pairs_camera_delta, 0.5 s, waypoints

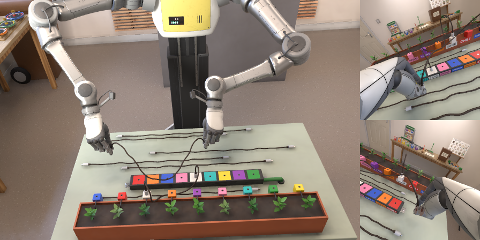R -262 111 1168, 30 73 61, 1 64 -77, 0, tips 16 38 136, 17 60 137, 7 48 68, -11 46 60. L 104 94 1246, -18 79 58, -16 -61 78, 0, tips 16 -38 135, 17 -60 137, 7 -48 67, -11 -46 60. Base. Camera 995, -6 -76 -65

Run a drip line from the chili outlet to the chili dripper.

R: position x=+10 y=+68 z=-109 rotation rx=-0.3 ry=+8.5 rz=-10.0 thumb thumb_x=+5 thumb_y=+35 thumb_z=-15 index index_x=+7 index_y=-34 index_z=-17 middle middle_x=+0 middle_y=+0 middle_z=+0 ring ring_x=+0 ring_y=+0 ring_z=+0 | L: position x=-183 y=+54 z=-63 rotation rx=-1.8 ry=-9.3 rz=+8.9 thumb thumb_x=+5 thumb_y=-34 thumb_z=-15 index index_x=+7 index_y=+35 index_z=-17 middle middle_x=+0 middle_y=+0 middle_z=+0 ring ring_x=+0 ring_y=+0 ring_z=+0 | base forward=+0 left=+0 turn_left=+0.0
